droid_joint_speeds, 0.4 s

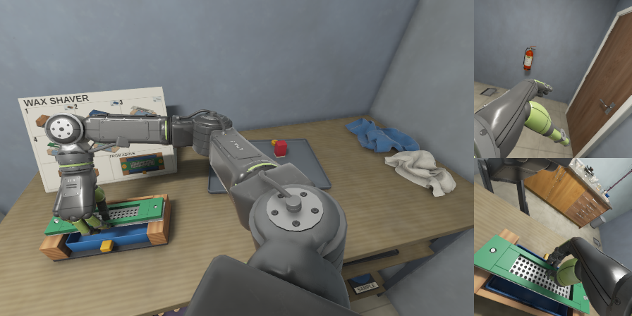R joints 77 46 -71 83 113 -95 -80, 458 -210 87, 1 -7 -100, -50 86 -6, 5, tips 15 36 124, 24 55 126, 6 57 125, -10 43 56, -22 42 51. L joints 127 60 -73 120 62 -98 123, 463 259 493, 78 -35 -52, -51 -84 -19, 96, tips 15 12 123, 21 -106 124, 4 -106 125, -13 -107 122, -28 -104 102. Torso joints 361. Base. Head -67 40. Camera 56 -78 520, 30 -71 -64, -92 -40 0

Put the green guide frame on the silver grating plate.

[0.02, -0.01, 0.01, 0.00, 0.01, -0.01, 0.02, 1.00, 0.000, 0.000, 0.000, 0.000, 0.000, 0.000, 0.000, 0.000, 0.000, 0.000, 0.000, 0.000, 0.000, 0.000, 0.000, 0.00, 0.00, 0.00, 0.00, 0.00, 0.00, 0.00, 0.00, 0.000, 0.000, 0.000, 0.000, 0.000, 0.000, 0.000, 0.000, 0.000, 0.000, 0.000, 0.000, 0.000, 0.000, 0.000, 0.000, 0.000, 0.000, 0.000, 0.00, 0.00]
